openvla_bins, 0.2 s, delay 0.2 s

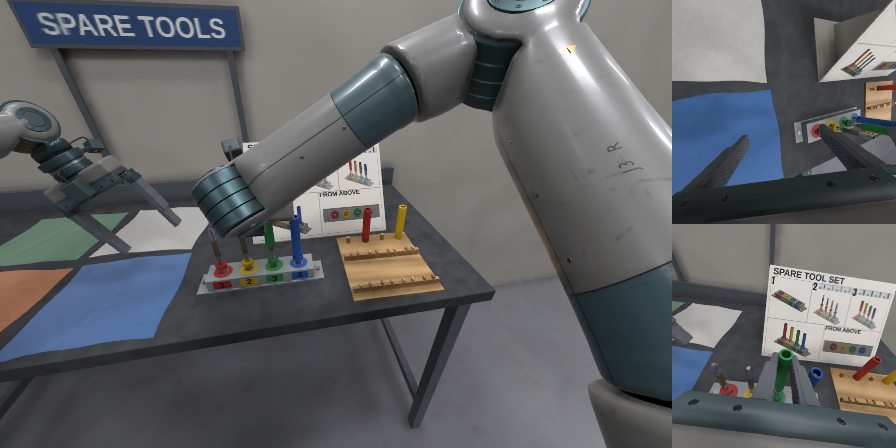R -155 -22 551, -13 2 99, 99 -8 13, 21. L -427 23 569, 41 73 55, 89 -46 -6, 128. Base. Head -11 32. Camera 450, 0 -85 -53

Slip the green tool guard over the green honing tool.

128 132 130 128 128 128 22 128 128 128 128 128 128 255 128 128 128 128 128
